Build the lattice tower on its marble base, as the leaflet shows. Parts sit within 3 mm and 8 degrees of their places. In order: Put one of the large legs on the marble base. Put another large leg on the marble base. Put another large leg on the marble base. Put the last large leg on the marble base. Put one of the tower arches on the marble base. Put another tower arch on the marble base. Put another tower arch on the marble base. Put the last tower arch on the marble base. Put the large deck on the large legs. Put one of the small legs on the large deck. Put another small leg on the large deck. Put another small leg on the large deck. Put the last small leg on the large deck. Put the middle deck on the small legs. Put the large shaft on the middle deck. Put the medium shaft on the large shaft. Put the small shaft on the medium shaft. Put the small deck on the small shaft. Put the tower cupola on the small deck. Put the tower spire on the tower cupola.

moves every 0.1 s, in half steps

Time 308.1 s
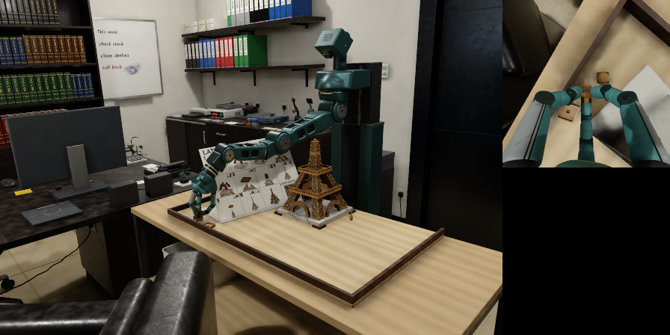C516 R443639591474596510569511571014t500485652i514508652m488507652e524585636

R500476500
R500478500i482489489m518490489
R500482500i482489489
R500486500i482489489
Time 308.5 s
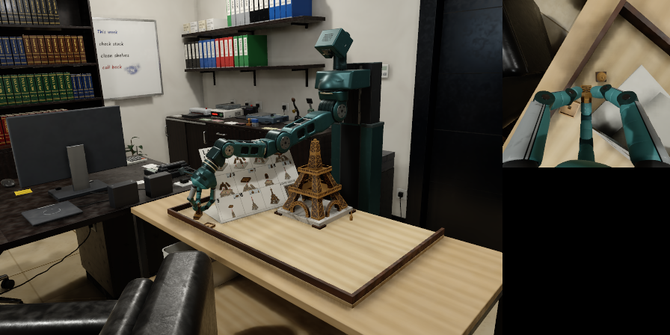C516 R443634591474596510569511571014t500485652i514508652m488507652e524585636

hold
hold
hold
R500498500
R500492500e502498501
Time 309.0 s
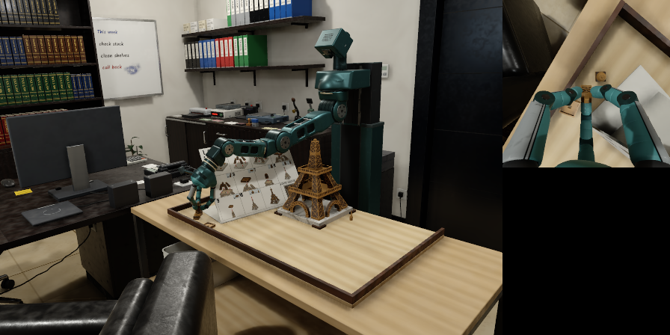C516 R443634591474596511569511571014t500485652i514508652m488507652e524585636

R500484500e502490501
R500478500e502478501
R500470500i482488489e502470501
R500462500i482488489e501466503
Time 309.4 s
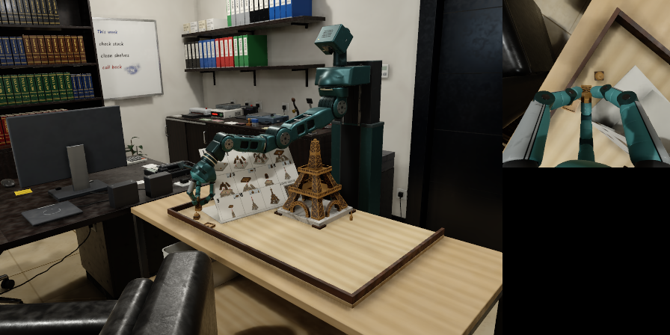C516 R443628591474596510569511571014t500485652i514508652m488507652e523581636

R500456500i482488488e501464503
R500456500i482488488e500464500
R502466501i482488489e502468501
R500466500i482488489m517490489e501464503
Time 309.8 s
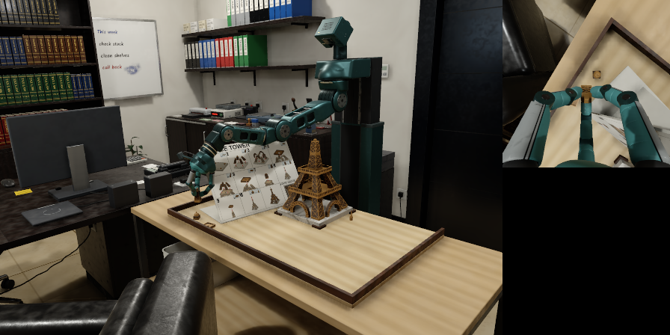C516 R443619591474596510569511571014t500485652i514508651m488507652e523573636

R500466500i482488489e500464500
R500466500i482488489e501466503
R500464500i482488489e502466501
R500466500i482488489e502468501
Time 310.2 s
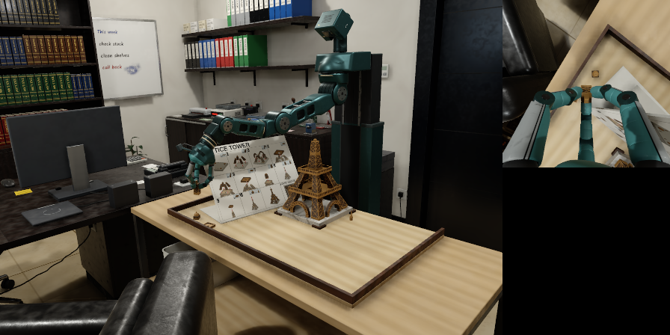C516 R443612591474596510569511571014t500485652i514508651m488507652e523565636

R500468500i482488489e502470501
R500472500i482488489e502470501
R500468500i483488489e502468501
R500466500i483488489e502468501
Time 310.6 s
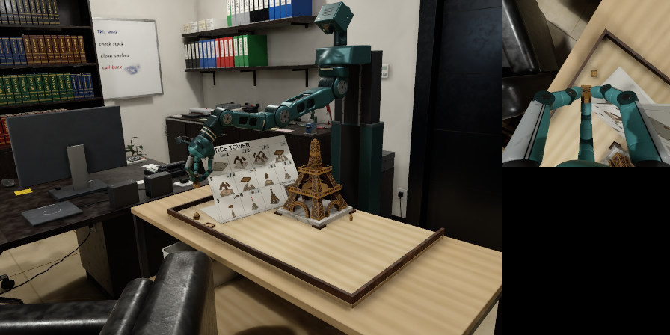C516 R443605591474596510569511571014t500485652i514508651m488507652e523558636

R500468500i483487489e501468503
R500470500i483487489e501468503
R500466500i483487489e502468501
R500466500i483487489e502468501
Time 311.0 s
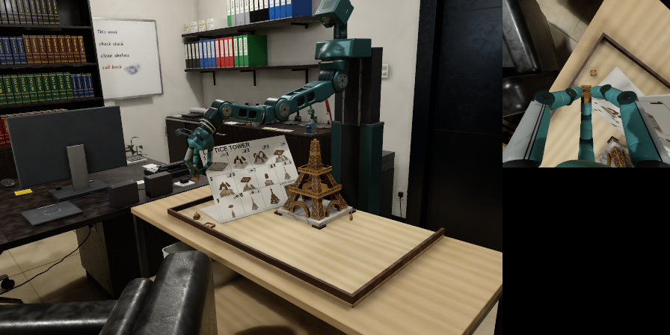C516 R443598591474596510569511571014t500485652i514508651m488507652e523551636

R500468500i483487489e502468501
R500470500i483487489e502468501
R500468500i483487489e502468501
R500468500i483487489e502470501
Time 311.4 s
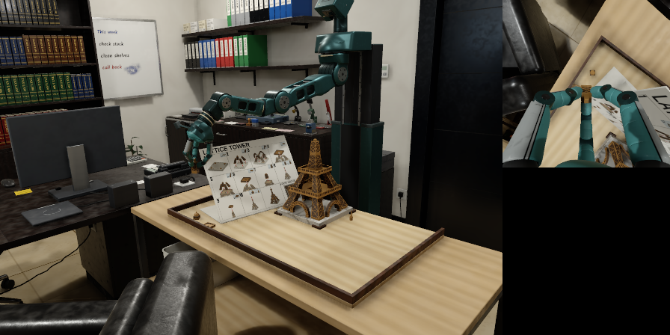C516 R443591591474596510569511571014t500485652i514508651m488507652e523544636

R500468500i483487489e502470501
R500468500i483487489e502470501
R500472500i483487489e501470503
R500470500i483487489e502470501
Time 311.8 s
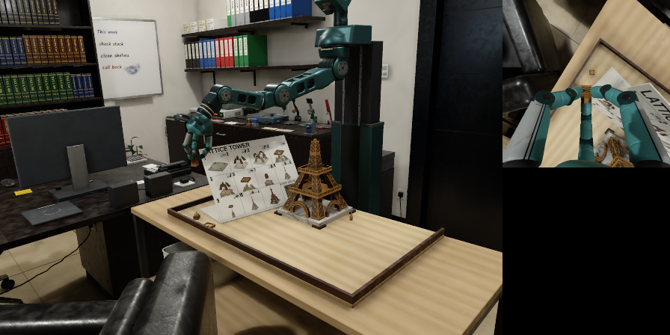C516 R443584591474596510569511571014t500485652i514508651m488507652e523538636

R500468500i483487489e502470501
R500472500i483487489e502472501
R500472500i483487489e501470503
R500470500i483487489e502468501
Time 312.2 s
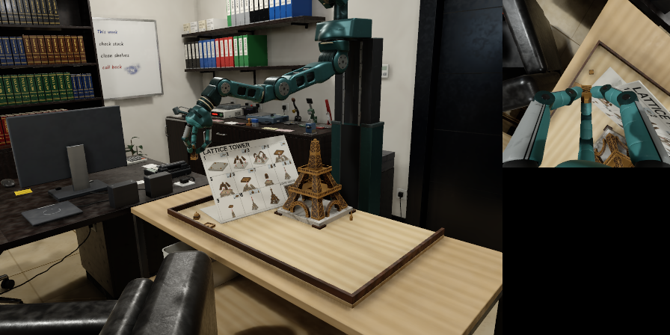C516 R443578591474596510569511571014t500485652i514508651m488507652e523531636

R500468500i483486489e501468503
R502468501i483486489e502470501
R502464501i483486489e502466501
R500460500i483486489e500462500
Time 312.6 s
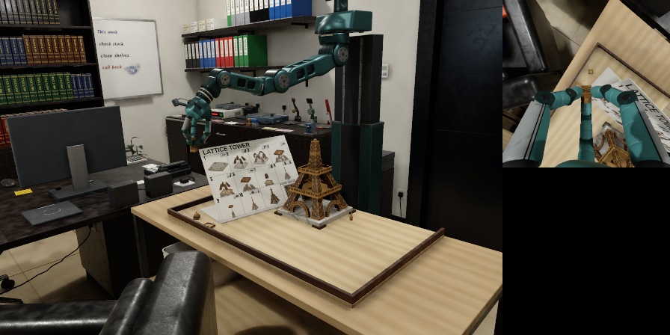C516 R443570591474596510569511571014t500485652i514508651m488507652e524524636

R500464500i483486489e500464500
R500466500i483486489e500466500
R500468500i483486489e502468501
R500468500i483486489e500466500
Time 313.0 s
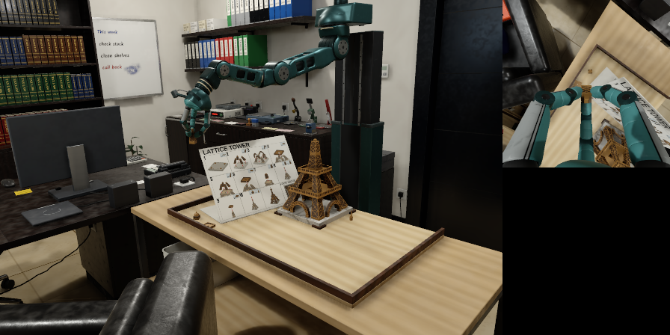C516 R443563591474596510569511571014t500485652i514508651m488507652e523517636

R500466500i483486489e500466500
R500466500i483486489e500468500
R500468500i483486489e500470500
R500472500t501516492i483486489e502470501
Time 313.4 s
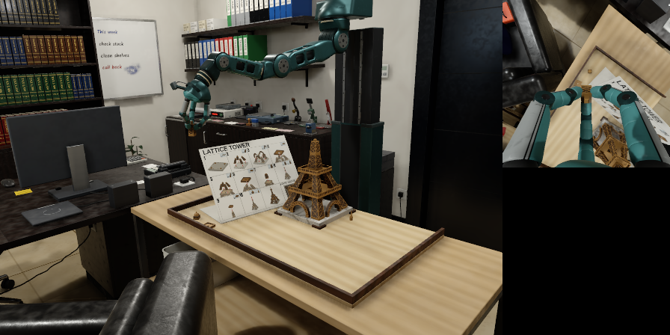C516 R443556591474596510569511571014t500485652i514508651m488507652e523510636

R500474500t501516492i483486489e502468501
R500478500t501516492i483486489m516490490e502468501
R500484500i483486489m516490490e502478501
Rt501515492i483485489m516489490e502490501
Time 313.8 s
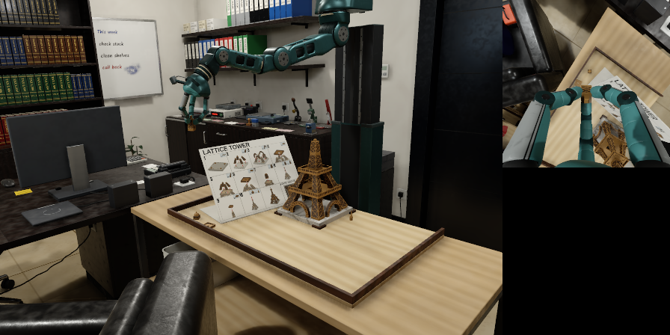C516 R443552591474596510569511571014t500485652i514508652m488507652e523504636

Rt501515492i484485489m516489490
Rt501516492i484485489m516489490
Rt501516492i484485489m516489490
Rt501516492i484485489m516489490
Rt501516492i484485489m516489490
R507496497t501516492i483485489m516489490
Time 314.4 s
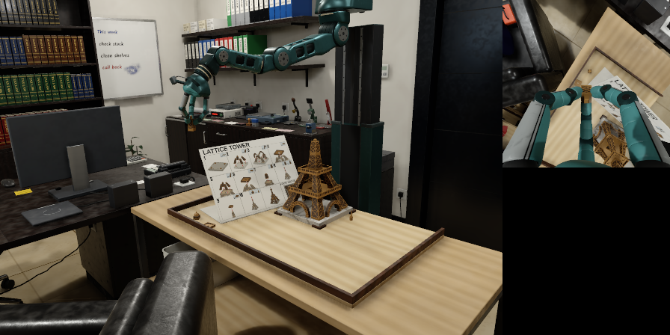C516 R443552591474596510569511571014t500485652i514508652m488507652e524503636

R515496495501500498500i483485488
R526496495500498496500t501516492i483485488m516490490
R537496497502496492500t501516492i483485488m516490490
R550498498503494490500t501516492i484485488m516490490
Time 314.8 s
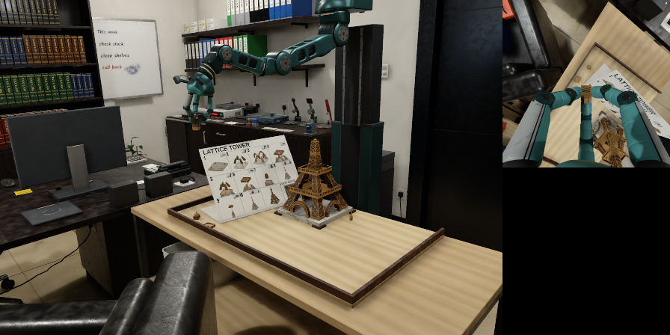C516 R449552590477597511568508573014t500485652i514508652m488507652e526508636

R563496496503492490500t501516492i484485488m516490490
R576494497503490490500t501516491i484485488m516490490
R585492498502488492500t501516491i484485488m516490490
R593494500500486493500t501516491i484485488m516490490
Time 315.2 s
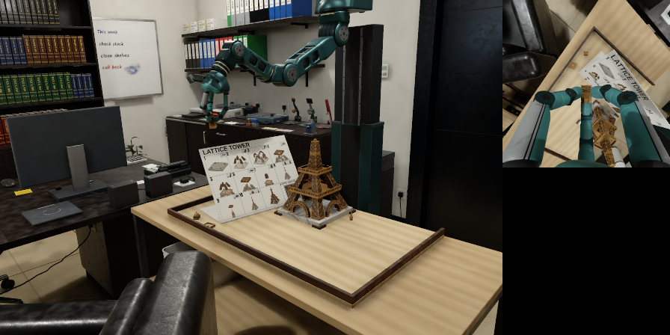C516 R464551589482598511563503578014t500485652i514508651m488507652e532520636

R599494501499484495500t501516491i484485488m516490490
R604492502498480496500i484485488m516490490
R605492504496478500500i484485488m516490490
R609492505493476500500t501516492i484485488m516490490
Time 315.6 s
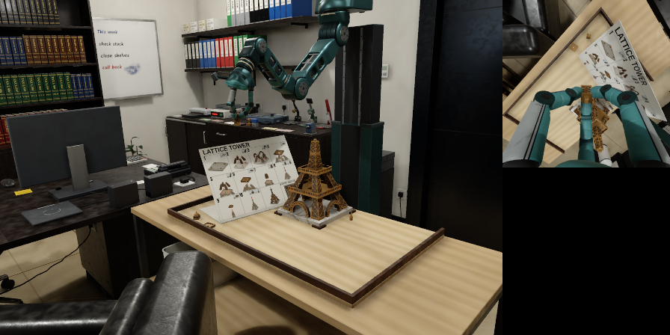C516 R486549590482598506551504586014t500485652i514508651m488507652e543534638

R614492505490474501500i484485488m516490490
R616492509492472502500t501516491i484485488m516490490
R617492512491470504500t501516491i484485488m516490490
R617496512490468505500t501516491i484485488m516490490
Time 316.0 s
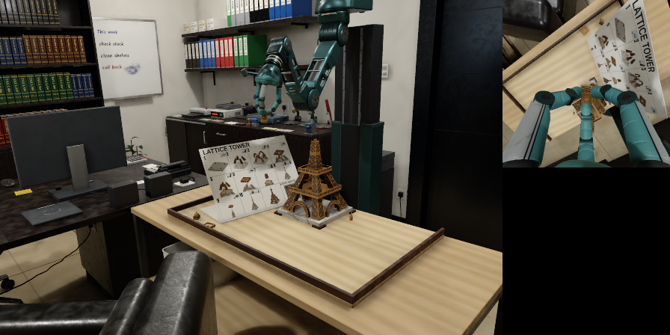C516 R511547591479598494532512594014t500485652i514508651m488507652e555545642

R617500512490468505500t501516491i484485488m516490490
R615504515492466505500t501516491i484485488m516490490
R613506519495462504500t501516491i484485488m516490490
R607514520501462503500t501516491i484485488m516490490
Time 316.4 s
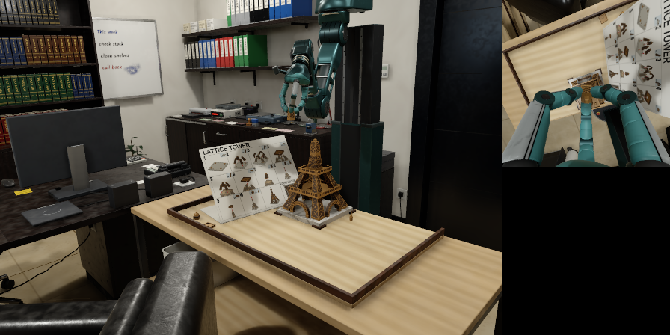C516 R536548594477596483507519598014t500485652i514508651m488507652e567554648

R597522521505462503500t501516491i484485488m516490490
R576532520508466502500t501516491i484485488m516490490
R556542520509472501500t501516491i484485488m515490490
R536548517510482499500t501516491i484485488m515490490
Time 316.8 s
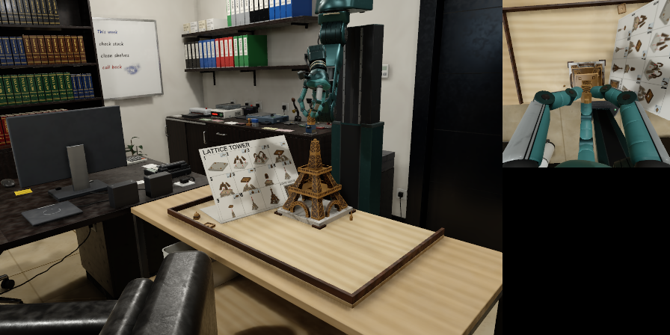C516 R553554599479596482482514597014t500485652i514508651m488507652e576559655

R522550513507488500500t501516491i484485488m515490490
R511542509505494499500t501516491i484485488m515490490
R503528507t501516491i484484488m515490490
R501512503t501516491i484484488m515490490
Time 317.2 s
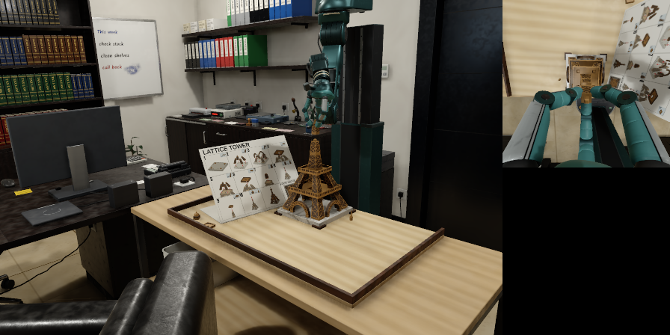C516 R556563602480597485477510597014t500485651i514508651m488507652e580562662

R500504500t501516491i484484488m515490490
Rt501516492i484484489m515490491
Rt501516492i484484489m515490491
Rt501516491i484484488m515490490
Rt501516491i484484488m515490490
Rt501516491i484484488m515490490
Rt501516492i484484488m515490491
Rt501516492i484484488m515490491
